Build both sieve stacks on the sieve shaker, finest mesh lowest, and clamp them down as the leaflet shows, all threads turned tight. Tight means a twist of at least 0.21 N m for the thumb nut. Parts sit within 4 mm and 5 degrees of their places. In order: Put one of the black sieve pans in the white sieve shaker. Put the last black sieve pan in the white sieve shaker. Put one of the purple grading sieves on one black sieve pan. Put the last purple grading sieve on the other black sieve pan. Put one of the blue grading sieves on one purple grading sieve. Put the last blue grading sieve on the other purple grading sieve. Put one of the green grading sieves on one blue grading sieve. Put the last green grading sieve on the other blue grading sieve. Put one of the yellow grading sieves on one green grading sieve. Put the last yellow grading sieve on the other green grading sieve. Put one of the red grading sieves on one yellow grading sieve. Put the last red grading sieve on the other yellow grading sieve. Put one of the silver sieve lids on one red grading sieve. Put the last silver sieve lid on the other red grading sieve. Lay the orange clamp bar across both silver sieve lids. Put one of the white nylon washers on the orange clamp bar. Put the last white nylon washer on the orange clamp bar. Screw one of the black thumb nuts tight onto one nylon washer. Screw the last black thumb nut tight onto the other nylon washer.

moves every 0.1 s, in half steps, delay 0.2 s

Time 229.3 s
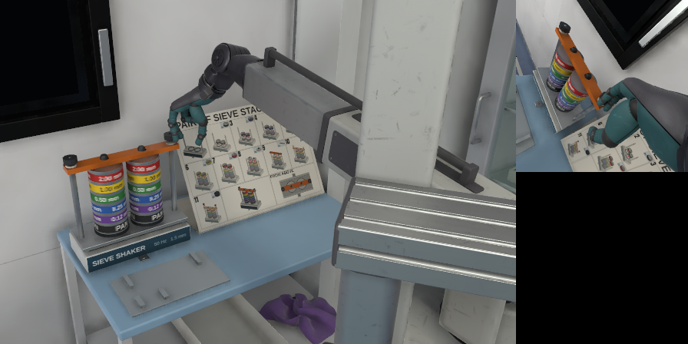C527 R458634559500600501410500544041t515518622i524577623m505570621r491531578l482532570e499587530

R474502509m501510502
R486500527i499499500m501505501
R503498544i500499500m500501500
R515498555m499500500
R530500561m498496500
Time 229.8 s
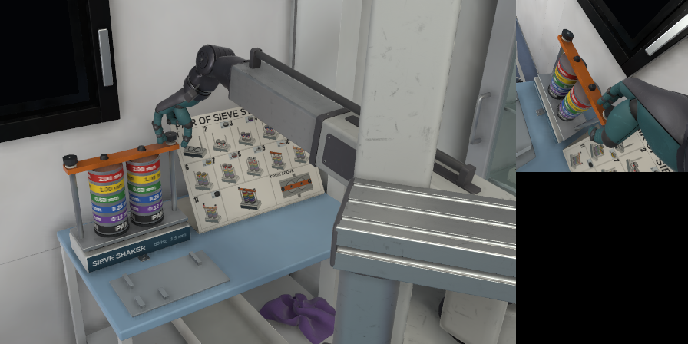C527 R451634560500600500410500543047t515518622i524578623m509582623r491531578l482532570e493587533

R539500553m497491499
R545500538m498492499
R541500518i497489500m499498500
R530500493500500500500i498490500
R516500476i500498500
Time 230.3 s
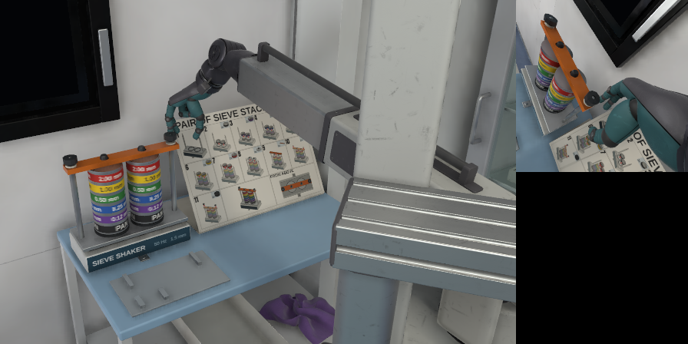C527 R459634571500600500410500543045t515518622i524578623m506576623r491531578l482532570e500587542

R504500461i501501500
R493498451
R478498445i501504500
R468498452i502506501
R463500465m501505501
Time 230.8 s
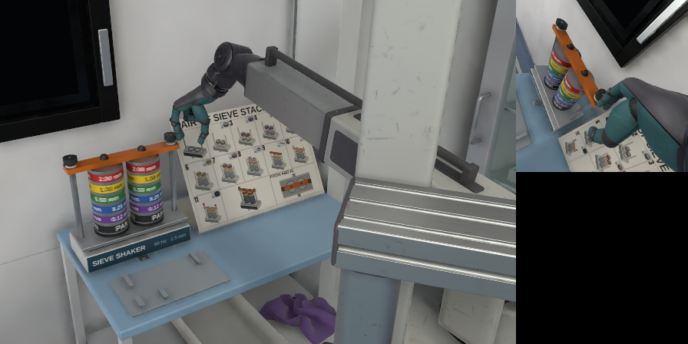C527 R460634562500600500410500543041t515518622i523575623m505573622r491531578l482532570e500588532

R465502483i500501500m502509502
R474502509i499499500m502511502
R485500528
R500498544i500499500m500501500
R515498555
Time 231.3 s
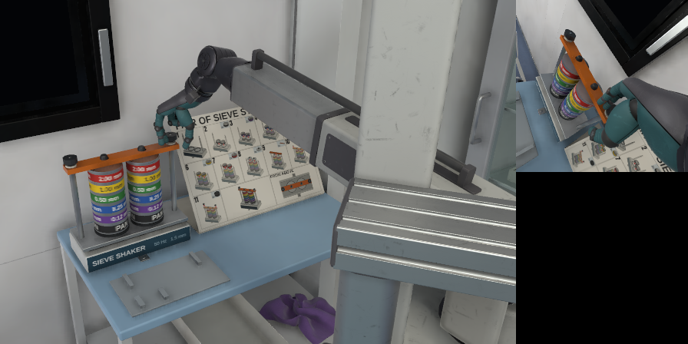C527 R451634559500600500410500543045t515518622i524578623m508578623r491531578l482532570e493588531

R530500558m498496499
R539500553m497492499
R545500538i498493500m498492499
R542500522i497488500m499497500
R525498508i498490500m500499500
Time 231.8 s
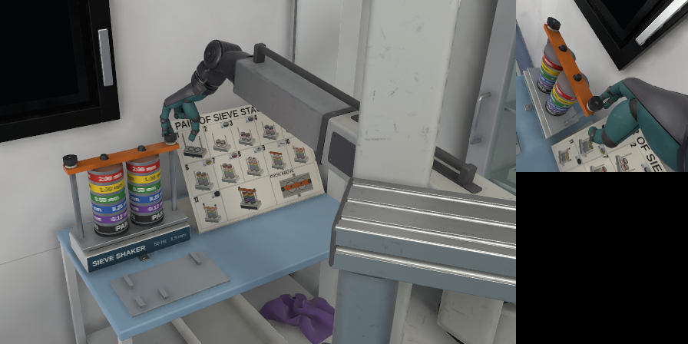C527 R457634571500600500410500543048t515518622i524584623m506578623r491531578l482532570e498588542

Ri500498500m500501500
Ri501502500
R503500500
R504500499
R507500486
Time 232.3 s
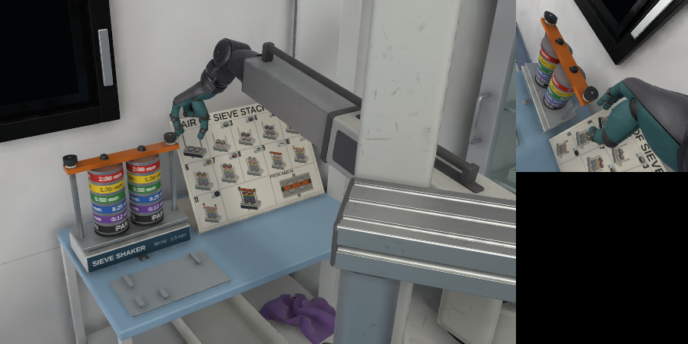C527 R460634572500600500410500543044t515518622i524577623m506577623r491531578l482532570e500588542

R507500474
R501498457
R491498448
R475498442
R466500450i502506500
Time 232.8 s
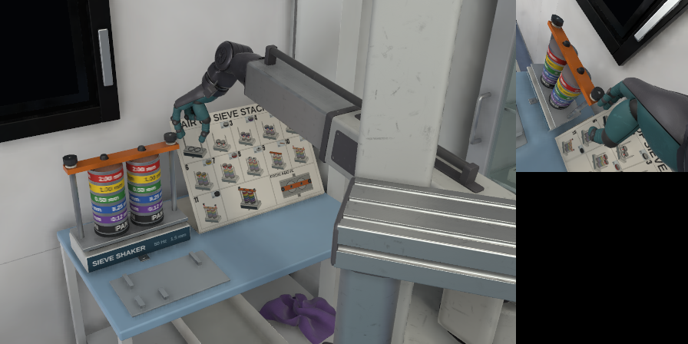C527 R460635564500600500410500544042t515518622i522572623m506577623r491531578l482532570e501588535

R461500465i501504500m501506501
R463502484i500501500m502510502
R475502508m502511502
R488500526m501504501
R502498543i500499500m500499500
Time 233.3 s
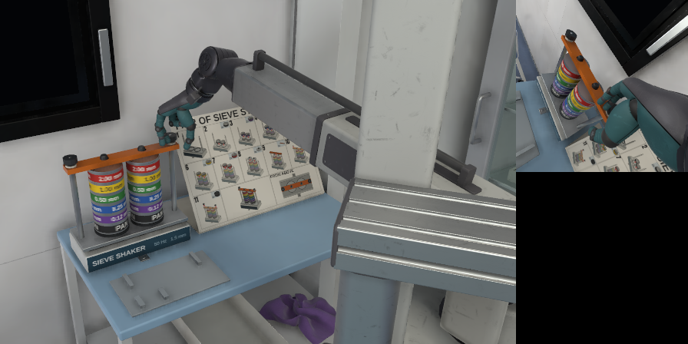C527 R452635557500600500410500543046t515518622i524578623m507579623r491531578l482532570e494588529

R514498554
R527498558m498496499
R539500553m497492499
R543500537i498495500m498493499
R541500518i497490500m499498500
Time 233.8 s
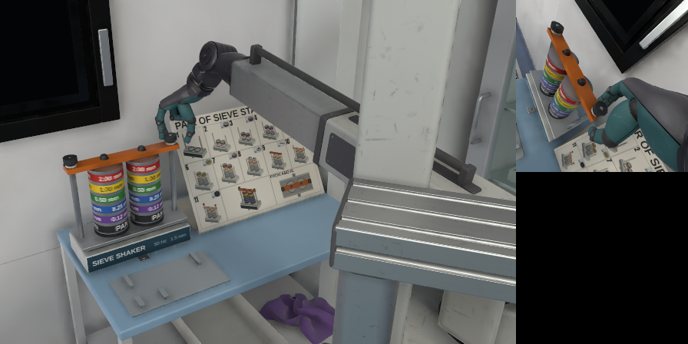C527 R454635569500600500409500543049t515518622i526585623m507578623r491531578l482532570e496588540

R530498493i498490500m500501500
R519498476i500497500
R504500461i501501500
R490500451
R477500444i502504500
